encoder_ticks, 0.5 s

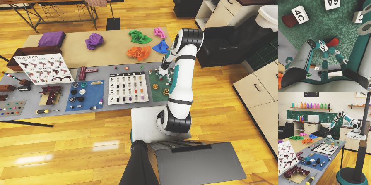R joints 14 53 98 1 29 -124, 585 -124 823, 0 1 -100, -34 94 0, 23, tips 0 -15 148, 111 -36 130, 10 17 146, -12 20 147, -112 -36 130. Torso joints 763. Base. Camera 4 180 1688, 42 -4 -90, -10 -100 0
2202,2655,3159,2057,2375,636,23,0,-15,148,111,-36,130,10,17,146,-12,20,147,-112,-36,130,763,0,0,2048

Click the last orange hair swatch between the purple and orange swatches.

2200,2614,3180,2057,2393,638,8,0,9,133,112,-37,129,0,-1,134,-2,1,136,-111,-36,130,763,0,0,2048
